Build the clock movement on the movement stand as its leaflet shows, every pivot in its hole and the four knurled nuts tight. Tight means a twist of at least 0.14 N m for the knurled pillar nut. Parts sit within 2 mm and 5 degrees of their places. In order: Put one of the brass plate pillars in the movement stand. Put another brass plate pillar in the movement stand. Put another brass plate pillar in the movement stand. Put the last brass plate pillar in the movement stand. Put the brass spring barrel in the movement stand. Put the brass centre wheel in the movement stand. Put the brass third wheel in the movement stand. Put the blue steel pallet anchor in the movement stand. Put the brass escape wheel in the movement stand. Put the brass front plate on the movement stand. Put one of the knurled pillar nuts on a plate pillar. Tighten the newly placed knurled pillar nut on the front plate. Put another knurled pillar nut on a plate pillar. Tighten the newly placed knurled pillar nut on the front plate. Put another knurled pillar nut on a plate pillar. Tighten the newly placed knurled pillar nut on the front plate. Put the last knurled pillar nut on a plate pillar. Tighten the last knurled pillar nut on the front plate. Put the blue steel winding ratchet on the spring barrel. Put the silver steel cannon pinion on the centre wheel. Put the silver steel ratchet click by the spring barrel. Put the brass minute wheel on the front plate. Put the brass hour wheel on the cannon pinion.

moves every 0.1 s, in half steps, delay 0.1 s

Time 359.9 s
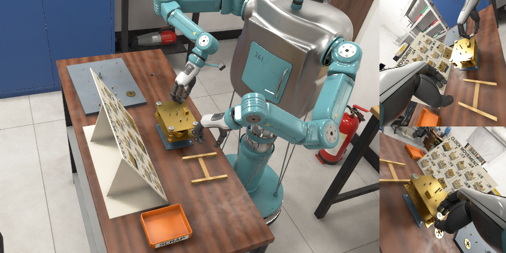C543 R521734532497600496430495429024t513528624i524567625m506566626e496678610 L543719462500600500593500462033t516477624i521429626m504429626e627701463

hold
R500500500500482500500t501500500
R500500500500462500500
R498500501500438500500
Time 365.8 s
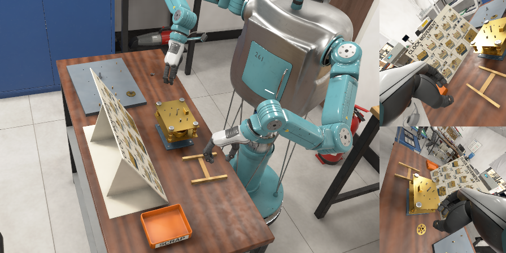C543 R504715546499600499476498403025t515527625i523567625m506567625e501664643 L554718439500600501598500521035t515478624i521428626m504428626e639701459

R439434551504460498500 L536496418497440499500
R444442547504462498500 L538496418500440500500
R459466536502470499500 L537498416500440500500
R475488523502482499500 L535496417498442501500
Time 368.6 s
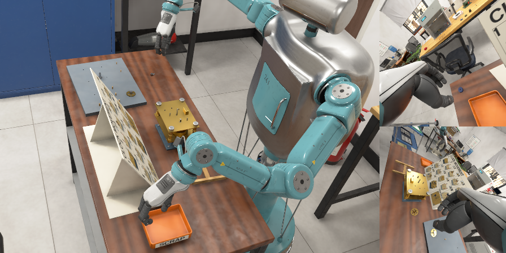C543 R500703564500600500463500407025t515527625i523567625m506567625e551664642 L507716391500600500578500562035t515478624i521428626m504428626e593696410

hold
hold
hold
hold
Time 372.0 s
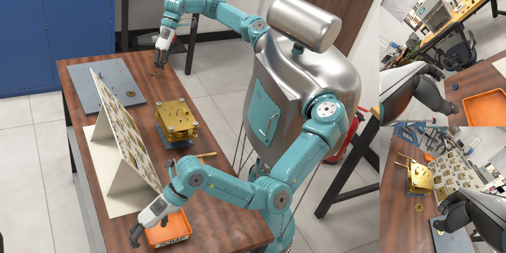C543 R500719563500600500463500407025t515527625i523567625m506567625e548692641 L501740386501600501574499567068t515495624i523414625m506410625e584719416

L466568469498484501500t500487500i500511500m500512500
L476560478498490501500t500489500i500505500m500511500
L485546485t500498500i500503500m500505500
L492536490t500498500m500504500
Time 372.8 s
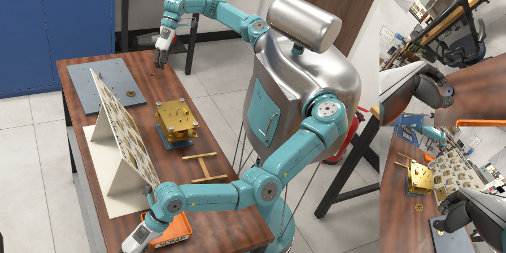C543 R500719563500600500463500407025t515527625i523567625m506567625e548692641 L494757379500600500567500574038t515481625i524428625m506427625e579718421

Lt500498500i500501500m501500500
L500504500i500499500m500499500
L501512502
L501516502
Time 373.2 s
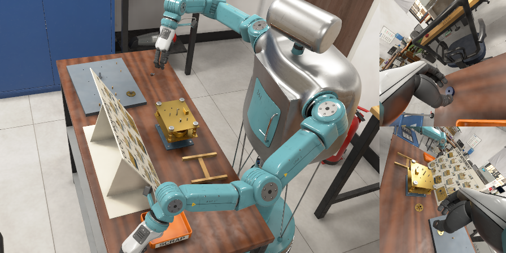C543 R500719563500600500463500407025t515527625i523567625m506567625e548692641 L494758379500600500567500574034t515477624i524429625m506428625e579719421

L501516502
L500510500
hold
hold
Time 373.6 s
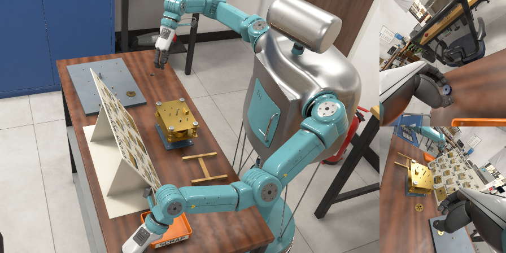C543 R500719563500600500463500407025t515527625i523567625m506567625e548692641 L495760379500600500567500574035t515478624i524428625m506428625e580720421

L500500500t500498500
Lt500495500i500504500m500504500
Lt500495500
Lt500495500i500504500m500504500
Lt500495500i500504500m500504500
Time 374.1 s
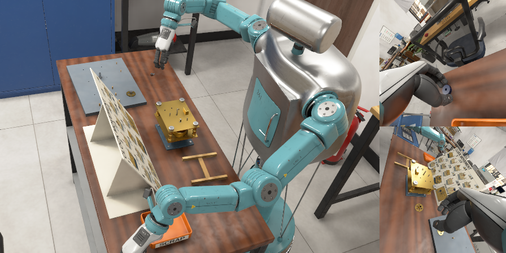C543 R500719563500600500463500407025t515527625i523567625m506567625e548692641 L495760379500600500567500574026t515473624i524432625m506432625e580720421

Lt500496500i500504500m500504500
Lt500496500i500504500m500504500
Lt500496500i500504500m500504500
Lt500501500i500499500m500504500
Lt500496499i500501500m500501500
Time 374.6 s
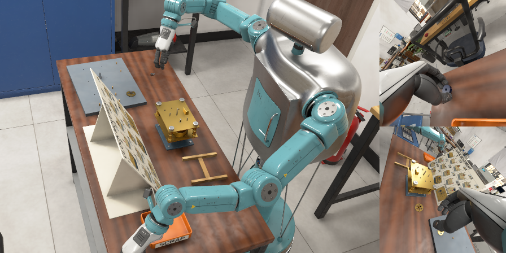C543 R500719563500600500463500407025t515527625i523567625m506567625e548692641 L495760379500600500567500574020t515471625i524435626m506436625e580720421

Lt500492498i499503499m500501499
Lt500493498i500502499m500500499
Li500503499m500502499
hold
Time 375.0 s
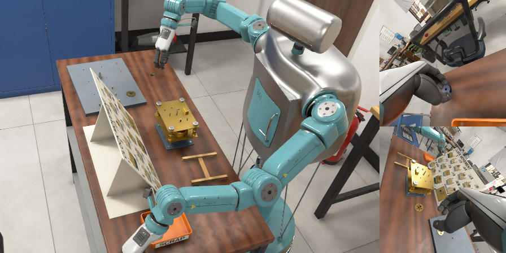C543 R500719563500600500463500407025t515527625i523567625m506567625e548692641 L495760379500600500567500574019t515469624i524435625m506435625e580720421

L500496500
L500488500
L500482500
L500480500m500503499
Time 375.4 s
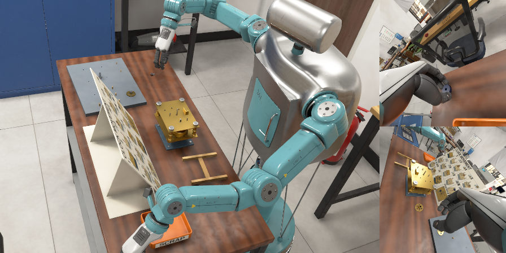C543 R500719563500600500463500407025t515527625i523567625m506567625e548692641 L495758379500600500567500574019t515469624i524435625m506435625e580719421

L500486500
Lt501494499
hold
hold
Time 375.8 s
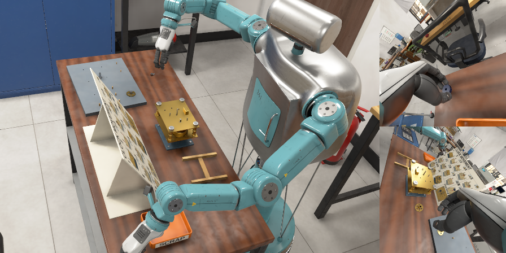C543 R500719563500600500463500407025t515527625i523567625m506567625e548692641 L495757379500600500567500575019t515469624i524435625m506436625e579719421

L500484500
L500462500
L500432500
L500410500
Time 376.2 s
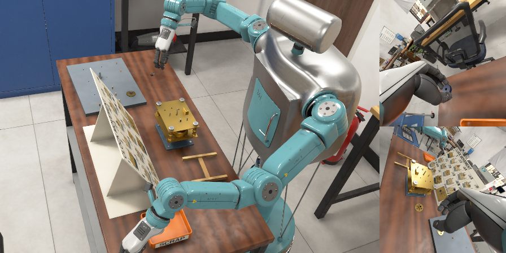C543 R500719563500600500463500407025t515527625i523567625m506567625e548692641 L495749379500600500567500574019t516469624i524435625m506436625e579716420

L500394500
L500390500
L500388500
L500392506
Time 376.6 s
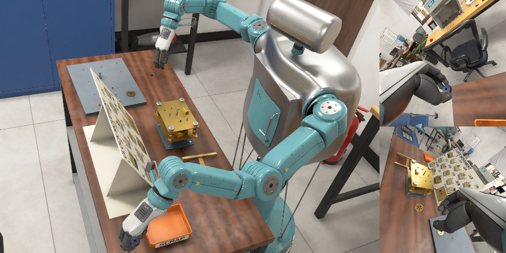C543 R500719563500600500463500407025t515527625i523567625m506567625e548692641 L495726379500600500567500575019t516469624i524435625m506436625e575705418

L505402528500502500500
L512420556500508500500
L518450581500524500500i499504499
L523480599500536500500t501493498m500503499
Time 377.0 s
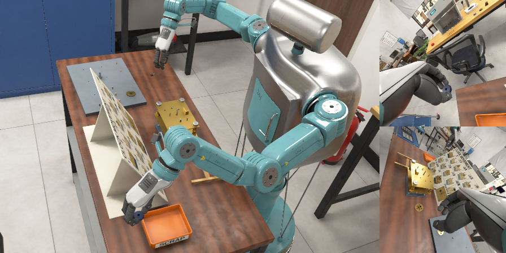C543 R500719563500600500463500407025t515527625i523567625m506567625e548692641 L497709393499600499575501566019t516469624i524435625m506436625e574702419

L524502607502540499500e515546500
L525510609502538499500
L525514609501534497500
L524516611501534497500
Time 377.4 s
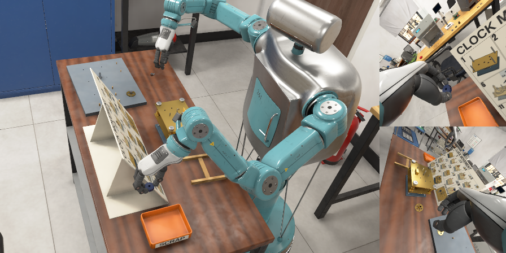C543 R500719563500600500463500407025t515527625i523567625m506567625e548692641 L502710415500600499590501545018t516469624i524435625m506436625e576711420

L523514609502534499500
L523514609502534499500e502526514
L523514609502534499500e507510497
L523514609502534499500e509496485
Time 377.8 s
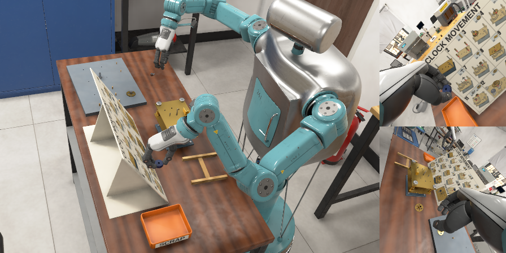C543 R500719563500600500463500407025t515527625i523567625m506567625e547692641 L507712436499600499597501524018t516469624i524435625m506436625e577716422

L525514609502534499500e507486484
L525514609502534499500e503480486
L523514609504534498500e497474488
L524516611503534497500e489480500
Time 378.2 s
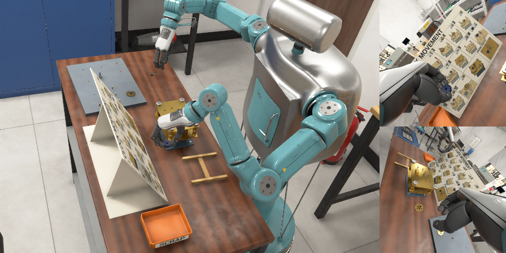C543 R500719563500600500463500407025t515527625i523567625m506567625e548692641 L511715458499600499600501500018t516469624i524435625m506436625e577712419

L526516610504534498500
L526514610502534499500
L525516609502536499500
L524516605502536499500
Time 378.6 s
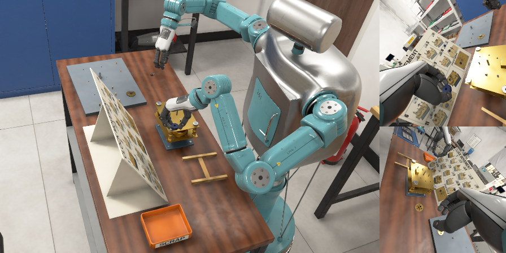C543 R500719563500600500463500407025t515527625i523567625m506567625e548692641 L517718482500600500597500475018t516469624i524435625m506436625e572713426

L521522593502534499500
L517526579502530499500
L513532557500520500500
L509536537
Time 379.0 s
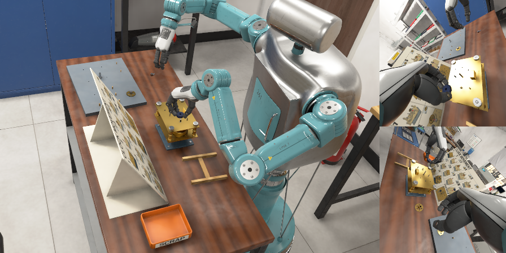C543 R500719563500600500463500407025t515527625i523567625m506567625e548692641 L520724499500600500590500456018t516469624i524435625m506436625e569716434

L505536522
L503530512
L502518504
L500508500
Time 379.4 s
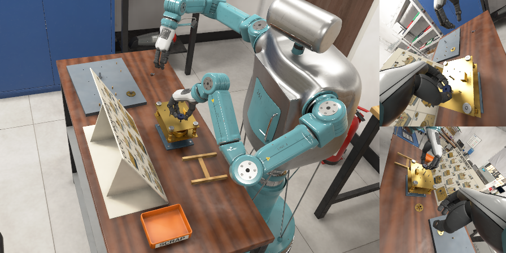C543 R500719563500600500463500407025t515527625i523567625m506567625e548692641 L521730502500600500589500455018t516469624i524435625m506436625e570720435

hold
hold
L501502502502502499500
L500504504
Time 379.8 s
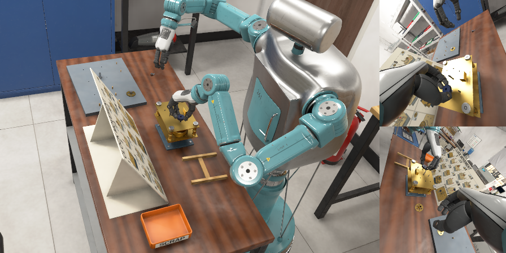C543 R500719563500600500463500407025t515527625i523567625m506567625e548692641 L521730502500600501589500455018t516469624i524435625m506436625e570720435

L499502503500502500500
hold
hold
L502500499
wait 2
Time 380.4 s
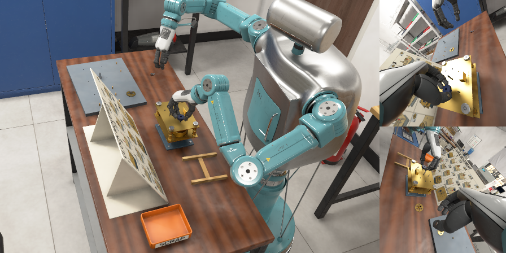C543 R500719563500600500463500407025t515527625i523567625m506567625e548692641 L521730502500600501589500454018t516469624i524435625m506436625e570720435

hold
L500506500
L500510500
L500512500
L501512502
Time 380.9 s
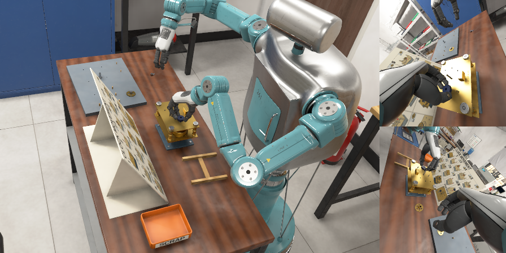C543 R500719563500600500463500407025t515527625i523567625m506567625e548692641 L521732502500600501589500454018t516469624i524435625m506436625e571721435

L501512502
L500510500
L500506500
L500504500
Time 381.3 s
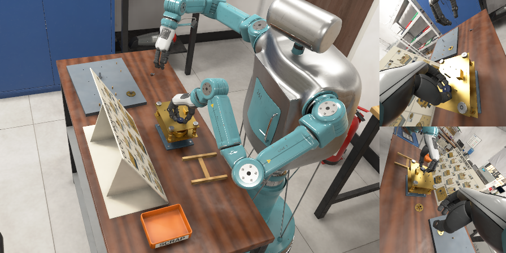C543 R500719563500600500463500407025t515527625i523567625m506567625e548692641 L521734502500600501589500454018t516469624i524435625m506436625e572722435

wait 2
Lt500497499i499502499m500502499
Lt500501500i500501500m500501500
Li500499500m500499500
Lt500502500i500498500m500498500
Lt500502500i500497500m500497500
Lt500503500i500497500m500497500
Lt500509500i500494500m500493500
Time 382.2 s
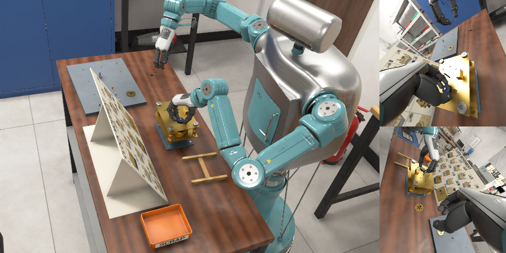C543 R500719563500600500463500407025t515527625i523567625m506567625e548692641 L521734502500600501589500454025t516472624i524432625m506432625e572722435

Lt500511500m500495500
Lt500510500
Lt499507500
Lt499503500
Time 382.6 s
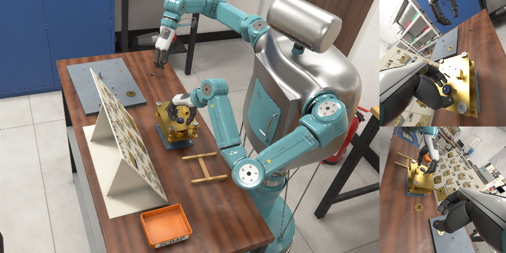C543 R500719563500600500463500407025t515527625i523567625m506567625e548692641 L521734502500600501589500454040t515483624i524428625m506428625e572723435

Lt500498500
Lt500494500i499501500m500501500
Lt501491500i499503500m500503500
hold
Rt500499500i500502501 Lt500494499
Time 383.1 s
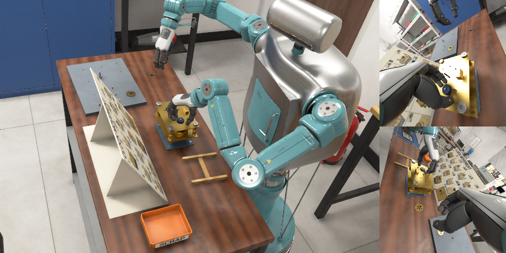C543 R500719563500600500463500407025t515527625i523567625m506567625e548692641 L521734502500600501589500454032t516477624i523429625m506430625e572722435

Rt500491502i499511503m500493496 Lt500496499
Rt500477502i497525502m499481478 Li500501500
Rt500467499i494530499m499479462
Rt501470497i495526496m500488460
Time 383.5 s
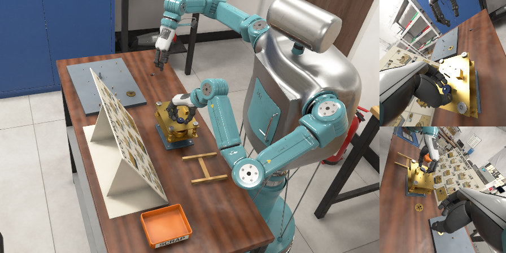C543 R500719563500600500463500407042t515512627i522586628m506552611e548692641 L521734502500600501589500454026t516472623i523431625m506431625e572723435

Ri495515496m500497476
Rt500492498i497506498m501498490
Rm501499494
hold
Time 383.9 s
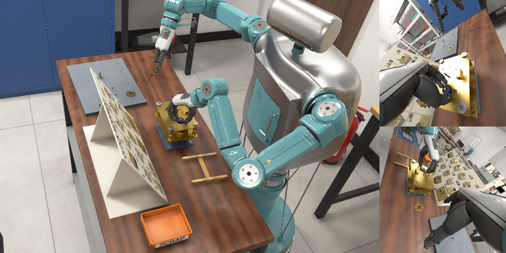C543 R500719563500600500463500407071t515488623i516605624m506544578e548692641 L521734502500600501589500454026t516472623i523431625m506431625e572723435

R493502503500502500500t500508501i499495501 L501492497t499507501i501496500m500497500
R479504506500506500500t500511501i499489501 L502480495
R456514514498514501500t500513501i500489501 L511464478
R429528522498524501500t500510497i500488495 L526452453500496500500i500499500
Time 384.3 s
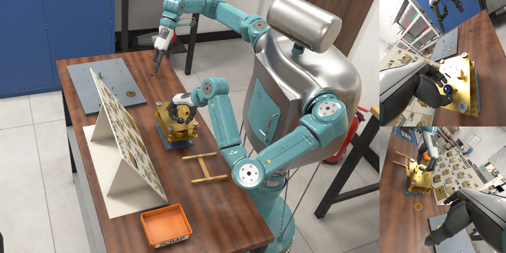C543 R495720565499600500458499409056t515499624i515595625m506544574e547693641 L522730500500600501589500454035t515478624i524427625m506428625e572721434

R412540527499530503500t500511491i500487488 L538454428500494500500i500501500
R404546531499534503500t501513483i501487483 L545464415500494500500i500501500e535480434
R403546531497534503500t500510485i501489487 L547472409499494498500e549468415
R403546533497534503500t500510490i501490494 L549474409499494498500e558466416
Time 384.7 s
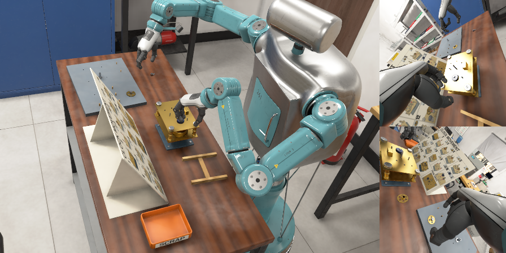C543 R478728570499600499441498420033t516513613i516579611m506544574e543697637 L530723486500600501590501457036t515479624i524428625m506428625e579716420

R401546534500534504500t501511497i501490499 L549476409497494499500
R401548532500534504500t501511499i501490500 L548478411497494499500
R401546532498534505500t501509500i500495500 L541486425499494498500
R403546531497534503500t500501500i500499499 L527500450
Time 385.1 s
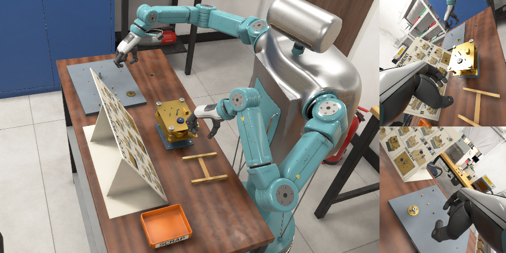C543 R457738577497600498423496436015t517525607i517567608m506544574e537702629 L540718468500600500592500462036t515479624i524428625m506428625e593712406

R404546531499534503500t500499499i501495498m500500498 L515508472
R406546530500534504500t500498500i500498500m499500500
R423542523500528504500t501503500
R452534515500516504500t500503499i500498500
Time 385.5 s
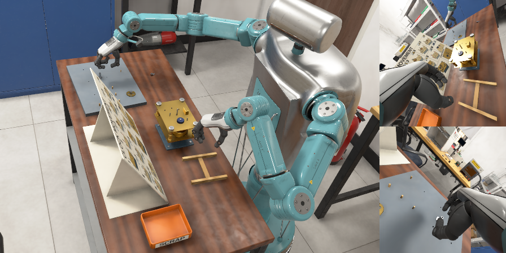C543 R438748583495600497410494456013t517526606i518564607m506544573e528705617 L543719462500600500593500462036t515479624i524428625m506428625e597713404

R475524508t501509497i502492497m500500497
R491510504501502502500t500500499i500499500m501500500
Rt500499501i499503501
Rm500500502
